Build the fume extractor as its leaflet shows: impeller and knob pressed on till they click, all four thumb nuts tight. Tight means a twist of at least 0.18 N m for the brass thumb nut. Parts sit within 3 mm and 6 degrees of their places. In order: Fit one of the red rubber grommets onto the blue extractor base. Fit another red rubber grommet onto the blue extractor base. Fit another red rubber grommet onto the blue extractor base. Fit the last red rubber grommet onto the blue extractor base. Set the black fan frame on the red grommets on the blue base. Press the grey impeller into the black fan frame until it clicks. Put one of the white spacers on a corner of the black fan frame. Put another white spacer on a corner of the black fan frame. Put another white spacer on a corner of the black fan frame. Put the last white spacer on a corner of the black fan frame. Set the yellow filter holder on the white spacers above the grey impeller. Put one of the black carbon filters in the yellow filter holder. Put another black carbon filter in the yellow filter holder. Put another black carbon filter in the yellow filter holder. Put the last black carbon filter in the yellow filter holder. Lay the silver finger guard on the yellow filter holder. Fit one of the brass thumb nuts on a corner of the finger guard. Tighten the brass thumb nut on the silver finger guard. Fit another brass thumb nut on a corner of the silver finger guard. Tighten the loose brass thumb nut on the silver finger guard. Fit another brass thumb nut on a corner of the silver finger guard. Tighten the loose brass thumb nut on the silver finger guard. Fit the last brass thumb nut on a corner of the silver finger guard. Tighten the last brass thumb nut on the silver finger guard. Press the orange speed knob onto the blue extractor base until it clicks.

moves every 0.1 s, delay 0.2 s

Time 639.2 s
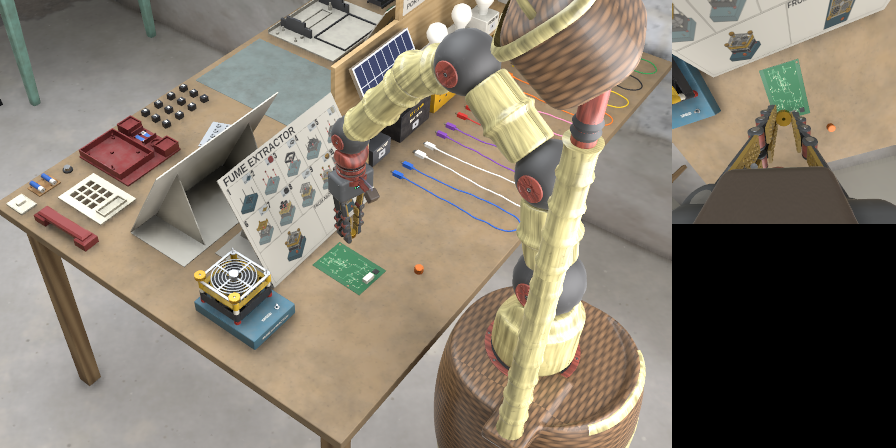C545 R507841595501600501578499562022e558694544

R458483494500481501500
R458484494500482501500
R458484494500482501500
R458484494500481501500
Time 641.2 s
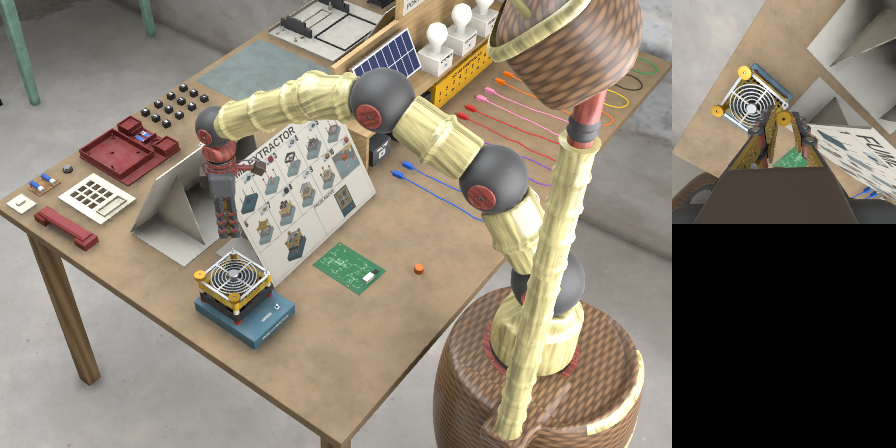C545 R442830585500600500490500599022e525711541

hold
hold
R503498501
hold
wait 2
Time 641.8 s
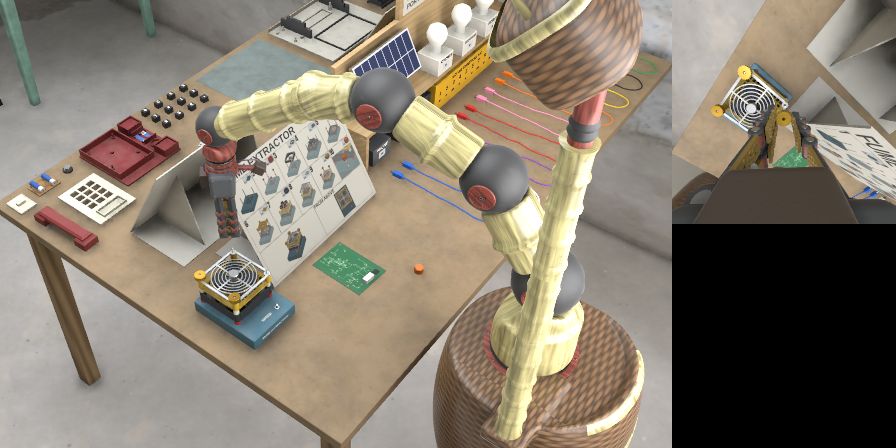C545 R442830585500600500490500599022e525711541

R501506501
R501516501
R502522501
R502521501
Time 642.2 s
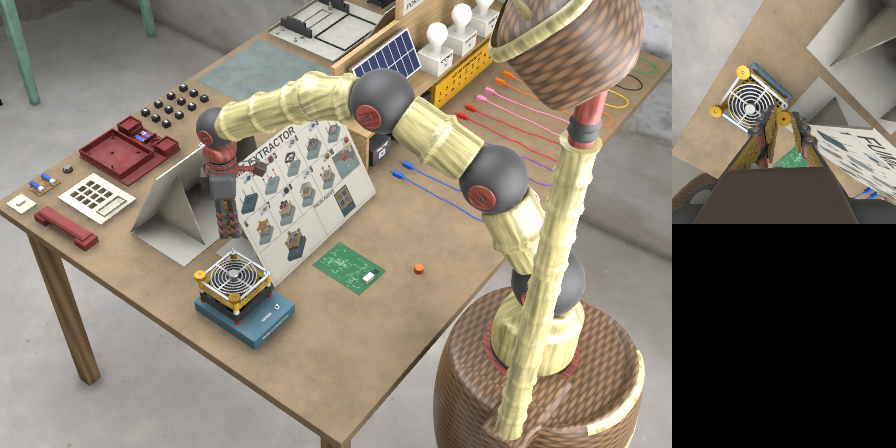C545 R442831585500600500490500599022e524712541

R502517501
R502512500
R502508500
R502506500
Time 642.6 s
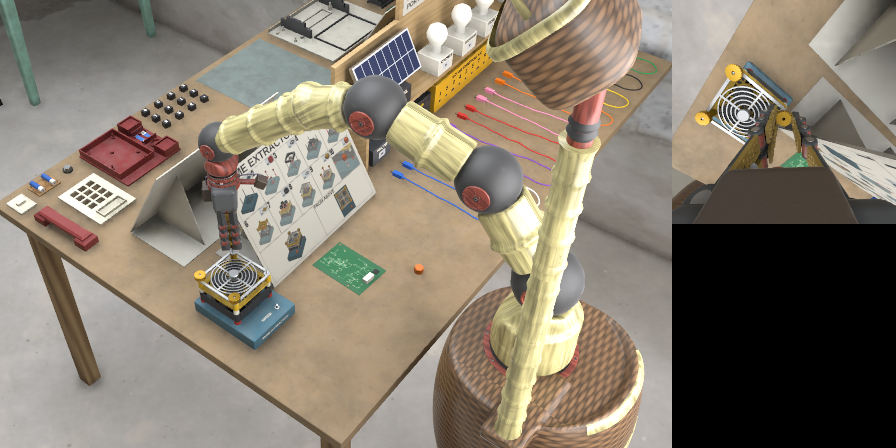C545 R442840586500600500490500599022e522716543

R501503500
hold
hold
hold
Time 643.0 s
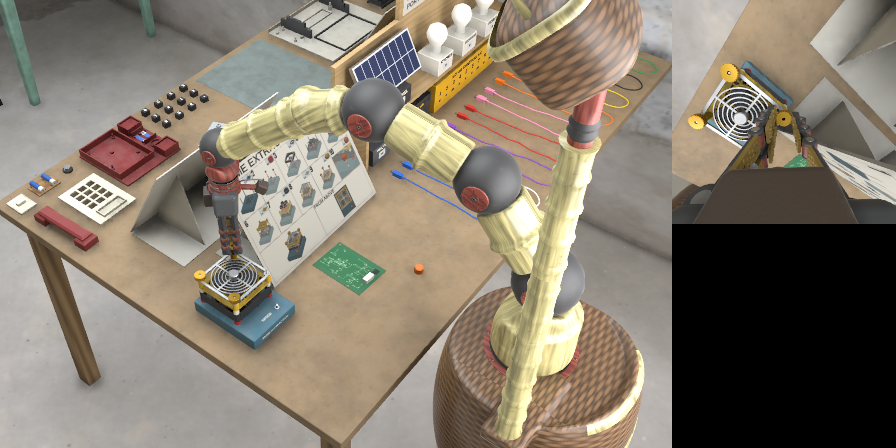C545 R442844586500600500490500599022e521718543

hold
R502501500
R502503500500504500500
R502502500500522500500
R501499500500540501500
R501499500500549501500
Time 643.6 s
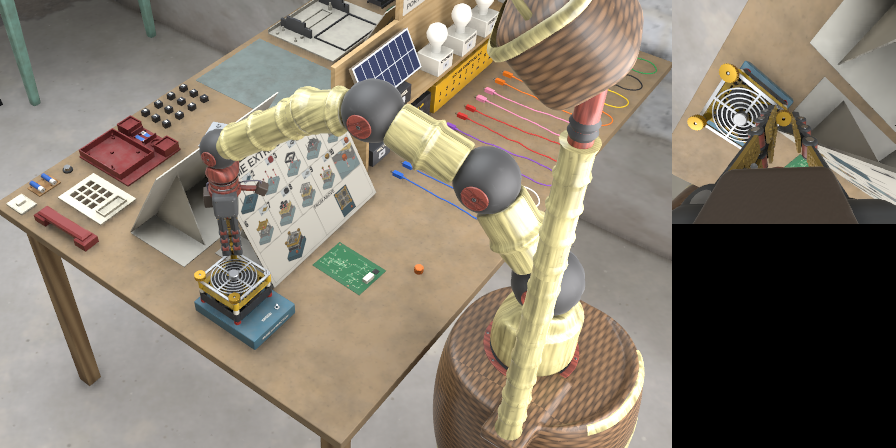C545 R442845586500600500492500600022e521719544

R501499500500552500500
R501498500500552500500
R501498500500552500500
R501498500501552500500
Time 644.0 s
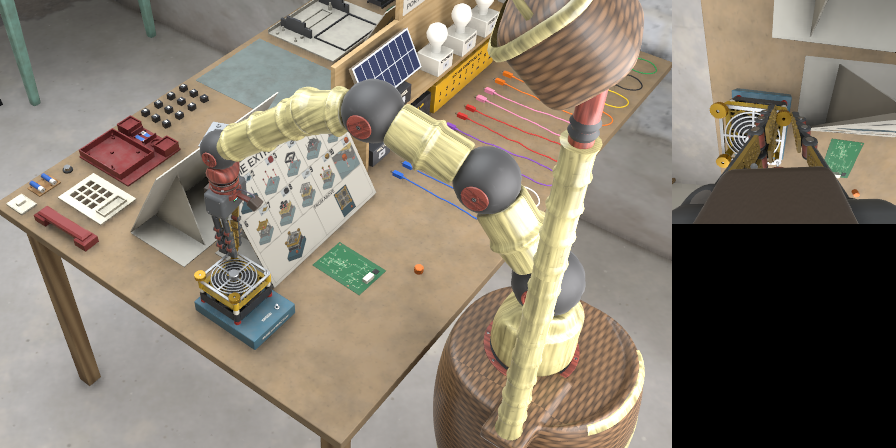C545 R442845586500600500557500582022e520719544

R501498500501551500500
R501498501500551500500
R501498501500552501500
R501498501501552500500
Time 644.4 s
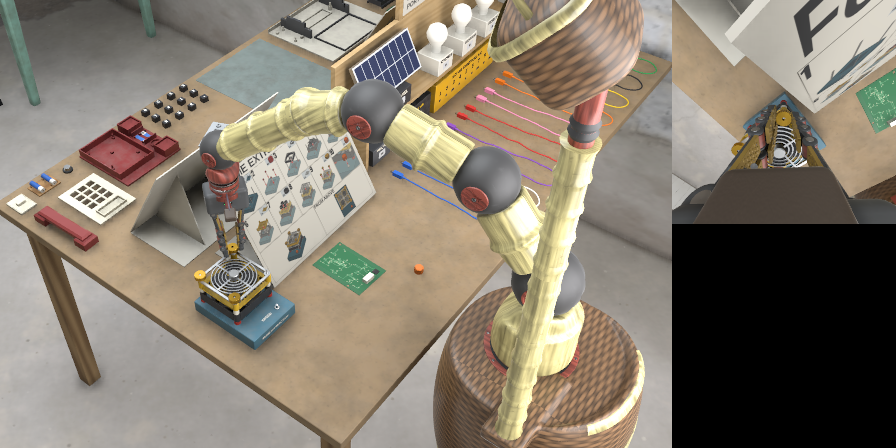C545 R442845586500600500598500519022e520719544

R501498501501552500500
R501498501501551501500
R501498501500548501500
R501498501500530500500
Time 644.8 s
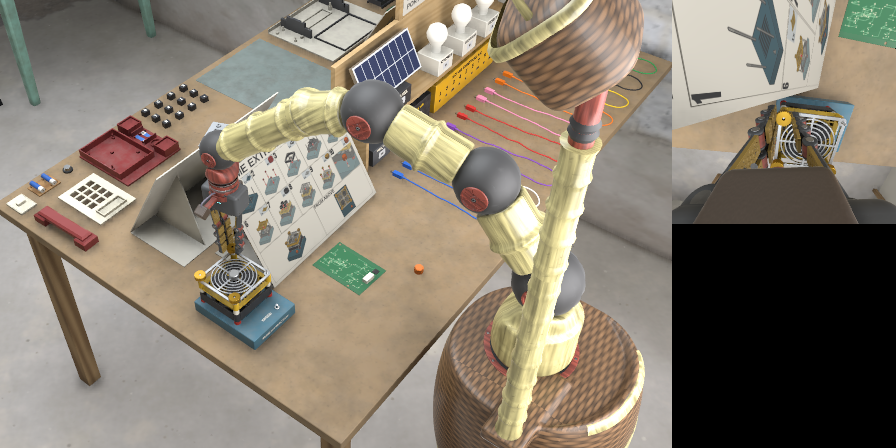C545 R442845586500600500583500444022e520719544

R501498501501511500500
hold
hold
R502498501500499501510
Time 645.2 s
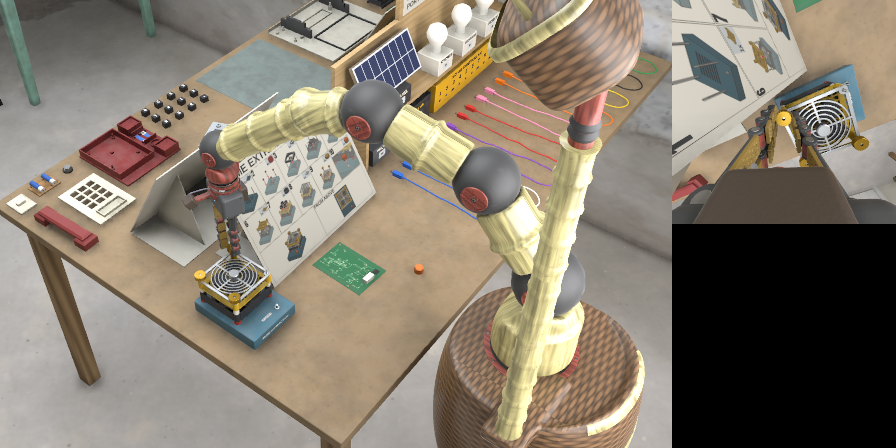C545 R442845586500600500550499413022e520719544

R502498501500499501509
hold
hold
hold
